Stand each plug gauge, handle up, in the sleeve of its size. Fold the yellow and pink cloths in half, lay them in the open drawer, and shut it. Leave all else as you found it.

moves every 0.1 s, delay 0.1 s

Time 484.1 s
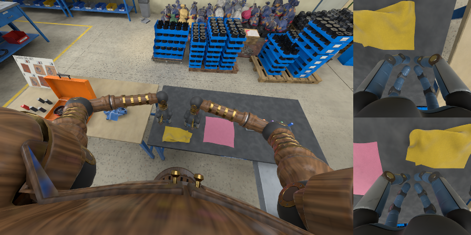C560 R529712355500600500441500581021t500480679i520500679m500520679r480500679e618630301 L477712365500600500419500441020t500519679i520500679m500480679r480500679e382617328

R503526473t500505500i495500500m500495500r506500500 L504527486t500494500i495500500m500505500r505500500
R502528476t500505500i494500500m500495500r506500500e502510488 L504529488t500494500i494500500m500505500r506500500
R501528484t500505500i494500500m500494500r507500499 L502527493t500494500i494500500m500506500r506500500
R501526492t500505500i494500500m500494500r507500499 L501523497t500494500i494500500m500505500r506500500
R501521497t500505499i494500499m500494499r506500499 L500517499t500494499i493500499m500506499r507500499
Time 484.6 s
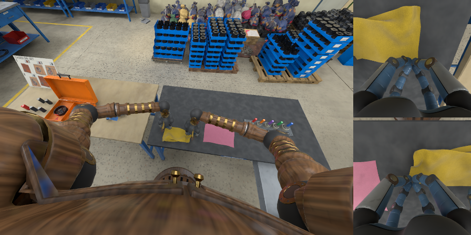C560 R530726344500600500441499581008t500487679i513500680m500514680r488500680e619636294 L479727360500600500419500441005t500511680i513500680m500486679r487500680e385625325

R500514500t500506499i493500499m500493499r506500499 L500512500i493500499m500507500r507500499
R502506511t500503498i495500497m500495497r505500497 L501506509t500496498i495501498m500504499r505501498
R503505522t500510494i485501491m500486491r515500491 L502504519t500488494i484501491m500515492r516501491e511497510
R505505532t500519488i473502482m500475483r527501482 L501505528t500478487i472499481m499525482r527500481
R506504535t500525484i466503476m499468477r534501476 L501505532t500473483i465500475m499532476r535500475
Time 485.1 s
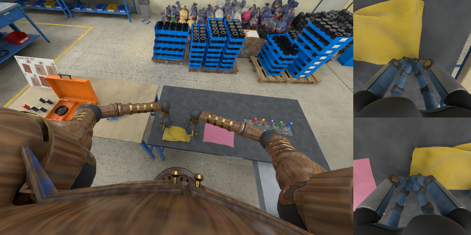C560 R530731351499600500441500581002t500488680i511498680m501510679r490499679e617638296 L479731366500600500419500441001t500510681i511500681m500490680r489500681e388627328

R506504534t500524485r533501477 L502504531
R506504533i467502477e490493516 L502504531
R506503533e490492517 L502504530
R506503535 L502504530
R506504534 L501504531
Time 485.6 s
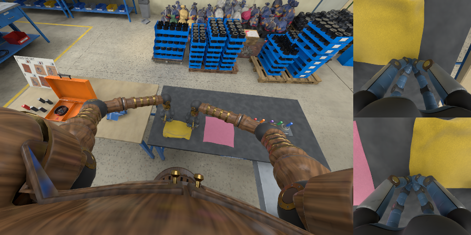C560 R532731367500600499441501580000t500489679i510498679m502509678r492500679e611634304 L481731381500600499419499441000t500509680i510500680m501491679r490500680e395625333

R505504533 L501504530
R505504534 L501503530e516495512
R505503534 L502503530
R506503534 L502504531502500500500
R506504533e483491517 L502503529
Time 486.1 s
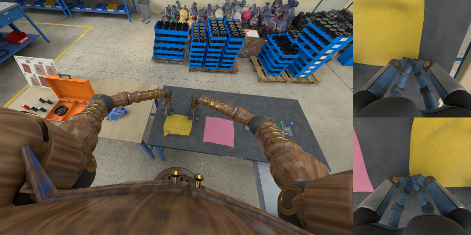C560 R535731384499600499441501581000t500489679i510498679m502509678r492500679e604630312 L482731396500600499419499441000t500509680i510500680m501491679r490500680e403622339

R505503533 L501503529
R506503533 L502503529
R506503533 L502504530
R505503533 L501503529
R505503532 L501503529e525495510
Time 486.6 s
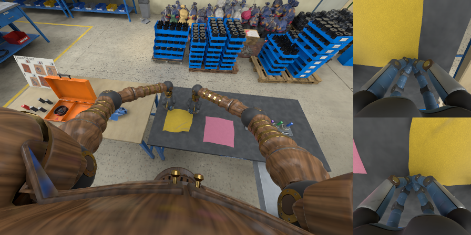C560 R537731401499600499441501581000t500489679i510498679m502509678r492500679e594626320 L483731411500600499419499441000t500508680i510500680m501490679r490499680e413620344

R505503532 L501503529e528494511
R505503529 L501504526
R505502523 L501502520
R504493514 L500494512
R502483505 L499483505
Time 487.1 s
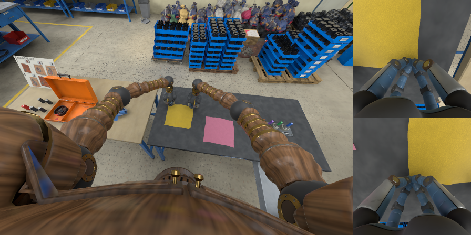C560 R539731415499600499441500581000t500490679i510499679m501509679r492500679e579621327 L484731422500600499419499441000t500508680i510500680m500490679r490499680e425618347

R500472499e515489504 L500472500
R500468496 L500468497
R500473497 L501472497
R500481498 L501481498
R500491499 L501491499t500476484
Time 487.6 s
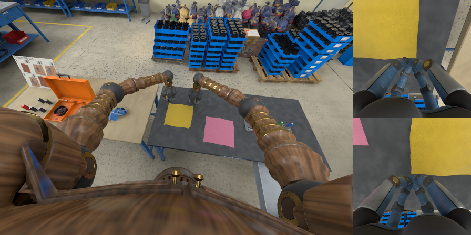C560 R539718415500600501441499581000t500490679i510499680m501509679r492500679e588616327 L484717422500600501419500441000t500508680i510500680m500490679r490499680e418613348

hold
Rt500518489i474501483m499476484r525500483 Lt500481488i473500482m500524484r526501482
Rt500511493i484502490m499485491r515501490 L500499499t500488492i483500489m500515490r517500489
Rt500504497i493502496m500494497r506501496 Lt500495497i493499496m501505497r507499496
Ri494503497m500495498r505502497 Lt500495497i494499496m501504497r506499496
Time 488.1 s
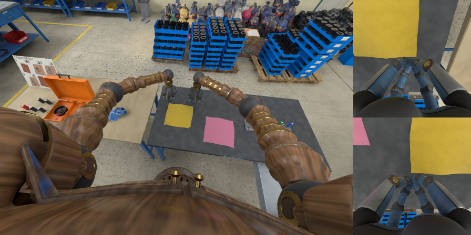C560 R539717415500600500441500581002t500489679i511499680m501511679r491500679e589615327 L484716422500600500419500441000t500509680i511499680m500489680r489499680e417612348

R501498498t500504498m501495497r505502497 Lt500495497m500505497
Rt500504497i494503496 L500498499i493499496
Rm500494496
R500499498i494502496 Lr507499496
Rt500504498r505501497 Lt500496497m500506496
Li493499496r506499496
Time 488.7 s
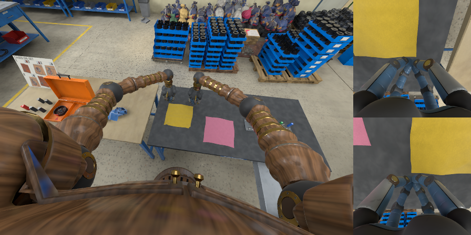C560 R539716415500600500441500581004t500488679i512500680m502512679r490501679e589615327 L484716422500600500419500441002t500509680i512499680m501488680r489498680e417612348

R500497492500500499500t500499500i499501499m500500499r500500499 L497498493t500501499i499499498m500500498r501499498e500498502
R501495481t500477503i522501503m499522503r477500503 L493495483500500501500t500526504i522499502m499478502r477499503
R502492470500500498500t500458502i550501504m499547502r453500502 L488491472500500502500t500548502i546499502m500458503r449499504
R502489460t500449501i551501500m499555501r451500500e527504488 L485489463500500502500t500547500i552500500m500449501r449500501
R501488457499500498500t500470498i535500497m500538497r466500498 L484488461500500503500t500533496i538501497m500464498r465501497
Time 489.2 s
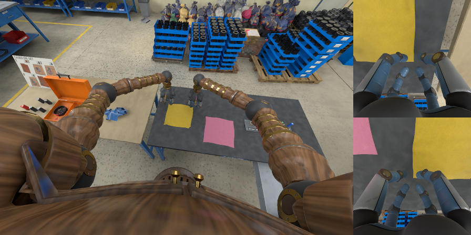C560 R539714405502600501441501581060t500459682i539501683m501539682r463501682e596617323 L480714413498600501419499441060t500542683i538498682m500463682r460497683e409611346

R502489458499500497500t500483497i518500496m500518497r479500497 L484489462500500503500t500516497m500480497r483501496e474497491
R502492464t500495498i507500498r490500499 L486491468i507501498r493501497e479496492
R502494473498500499500t500497499m500501499 L489493477499500502500t500502500r497501499e487498494
R502496484498500499500r498499500 L494496485e495499498
R502499493 L498499493r500501500
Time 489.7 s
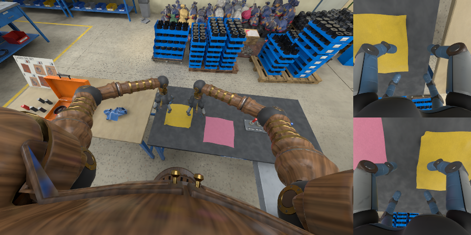C560 R540709387505600500441503581112t500434679i565501679m501566679r435501679e610619316 L472709398494600502420496441112t500566679i566499679m500435679r435499679e393610340

Rt500501500i499499500m499499500r500499500 Li500501500
Lt500499500i499501500m500501500r501501500
hold
hold
hold
R500513498 L500513498
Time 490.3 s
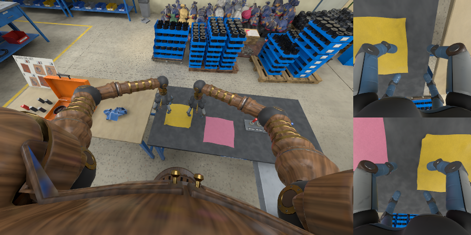C560 R540709386506600499441504581110t500435679i565500679m500565679r435500679e611619315 L472709397494600501420496441110t500565679i565500679m500435679r435500679e392609340

R499528497500501500500 L499528498500501500500
R498537496 L499537499
R499539497e485514498 L499539500501501500500e514517497
R500533497e486510500 L499533498e513513498
R501522498 L500522498
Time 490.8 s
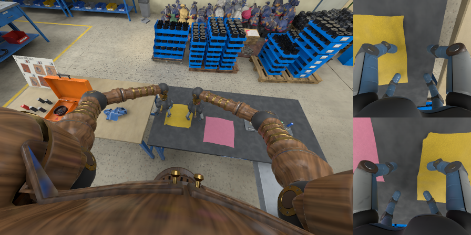C560 R540726385506600498442505581110t500435679i565500679m500565679r435500679e606625313 L471726396494600500419495442110t500565679i565500679m500435679r435500679e397617338

R501510498501501500500 L500510499
R500503498
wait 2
Ri501501500
hold
L501500499
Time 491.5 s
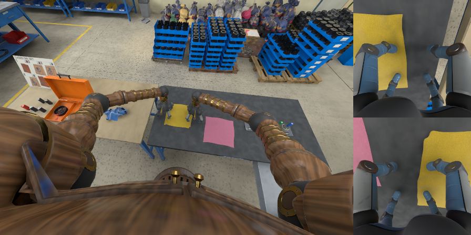C560 R540731385506600499442504582110t500435679i564499679m500565679r435500679e604627313 L471731397494600501419496442110t500565679i565500679m500435679r435500679e398619337

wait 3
Ri502501500
R501500499i502502500 L500501499m500499500
hold
R500501499 Li500499501
L500501500
Ri501500500m501500501
L500502499
hold
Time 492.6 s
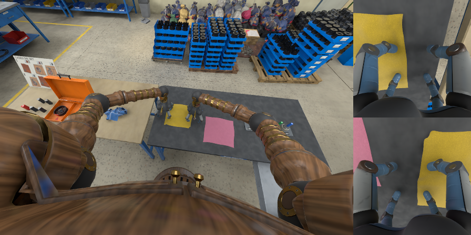C560 R540731385506600499442504582110t500435679i565500679m500564679r435500679e604628313 L471731397495600501419496442109t500565679i565501679m500436679r435500679e399620337

Li500498501
Ri499500500m501501500 Lm501498501
hold
Li500498500
Rt500503500i497500500m501497500r503500500 Lt500497500i497499500m501502500r503500500
R500501499t500505500i495500500m500495500r505500500 L501502499t500495500i495499500m501505500r505500500
R499501499t500505500r505500500 L502502499t500494500r505500500
R498501499t500505500i495500500m501495500r506500500 L503502499t500494500i495499500m501505500r505500500
R498501499t500505500i495500500m501495500r506500500 L503502499t500494500i495498500m501505500r505500500
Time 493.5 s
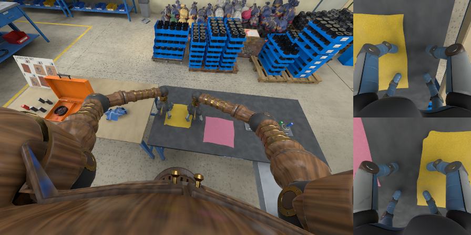C560 R540731386505600500442504582104t500439679i563500679m499563679r438500679e604628313 L472731397495600501419496442103t500560679i563502679m499438679r439500679e399620337

R498501499t500505500i495500500m502495500r506500500 L503502499t500494500i495498500m501505500r505500500
R498501499t500505500m502495500r506500499 L503502499t500494500i495497500m502505500r505500500
R498501499t500505500i495501500m502495500r506500499 L503502499t500494500i495497500m502505500r505500500
R498501499t500505500i495501500m502495500r506500500 L503502499t500494500i495497500m503505500r505500500
R497501499t500505500i495501500m502495500 L503502499t500494500i495497500m503505500r505500500
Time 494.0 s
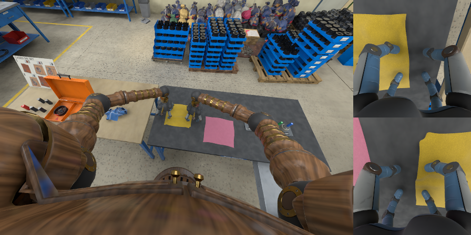C560 R538731386506600499443504582091t500448679i557499679m498558679r447500679e602628314 L473731397495600501419496442088t500550679i558503679m497443679r446500679e400620338

R497501499t500505500i495501500m502495500r504500500 L503502498t500494500i495497500m503505500r505500500
R498501499t500505500i495501500m502495500r505500500 L503502498t500494500i495497500m503505500r505500500
R498501499t500505500i496501500m502495500r505500500 L503502499t500494500i495497500m503505500r505500500
R498501499t500505500i496501500m502495500r505500500 L503502499t500494500m503505500r505500500
R498501500t500505500i496501500m502495500r505500500 L503502498t500494500i496497501m503505501r505500500
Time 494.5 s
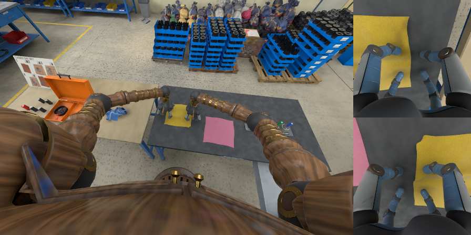C560 R537731386506600499442504582078t500455679i551499678m498552679r453500679e601628314 L474731396495600501419496442074t500542679i554503678m497448679r453500679e401620338

R498501500t500505500i496501500m502496500r505500500 L503502498t500494500i496497501m503505501r505500500
R498501499t500505500i496501500m502496500r505500500 L503502498t500494500i496497501r505500500
R498501499t500505500i496501501m502496501r505500500 L503502498t500494500i495497500m503506500r505500500
R498501499t500505500i496501501m502496501r505500500 L503502498t500494500i495496500m503506500r505500500
R498501499t500505500i496502501m502496501r505500500 L503502499t500494500i495497500m503506500r505500500
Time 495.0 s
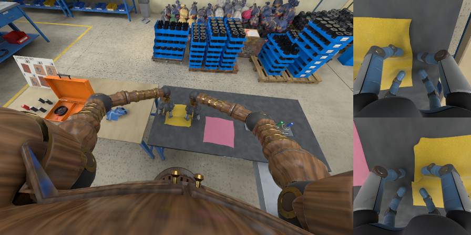C560 R535731386506600499443504582065t500462679i546498678m498546678r460500679e600628315 L476731396495600501419496442060t500533679i548503679m497453679r460500679e401621338

R498502499t500505500i495502500m502495500r505500500 L503502499t500494500i495497500m503506500r505500500
R497502499t500505500i494502500m502494500r505500500 L503502498t500494500i495497500m503506500r506500500
R497502499t500505500i494502500m502494500r505500500 L503502498t500494500i495497500m503505500r506500500
R498502499t500505500i495502500m502495500r506500500 L503502498t500494500i496497501m503505500r506500500
R498502499t500505500i495502500m502495500r506500500 L503502498t500494499i496497500m503505500r506500499
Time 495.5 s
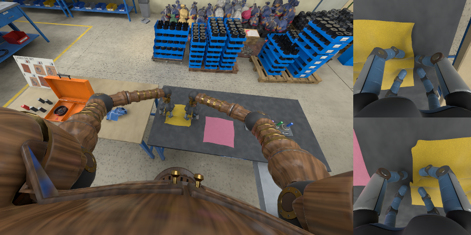C560 R534731387506600499443504582051t500470679i540498679m498540679r467500679e599628315 L477731396495600501419496442043t500524679i542503678m497461679r467500679e402621338

R498502499t500505500i495502500m503494500r506500500 L503502499t500494499i496497500m503505500r506500499
R498502499t500505500i495502500r506500500 L503502499t500494499i496497500m502505500r505500499
R498502499t500505500i495502500m503495500r506500500 L503502499t500495500i496497500m502505500r505500500
R498502498t500505500i495502500m503495500r506500500 L503502498t500496500i496497500
R497502498t500505500i495502500m503495500r506500499 L503502498t500496500m503504500r504500500
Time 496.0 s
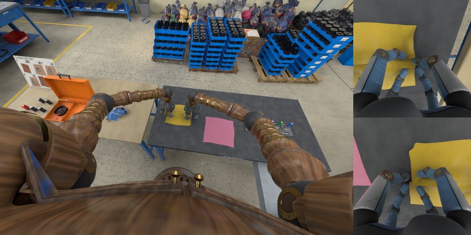C560 R533731387506600500443504582037t500478679i533498679m497534679r476500679e598628315 L479731396495600501419496442027t500515679i536503678m497468678r475500678e404621339

R497502499t500505500i495502500m503495500r506500499 L503502498t500495500i497498501m503504500r505500500
R497502499t500505500i495502500m503495500r506500500 L503501498i497498501m503504501
Rt500505500i496502500m503496500r505500500 L503501498t500495500i497498501m503503501r505500500
R498501499t500505500i496502501m503496501r505500500 L503502498t500495500i497497501m502504501r505500500
R498501499t500506499i496501500m503496500r506500499 L503502498t500495500i496497500m502505500r505500500
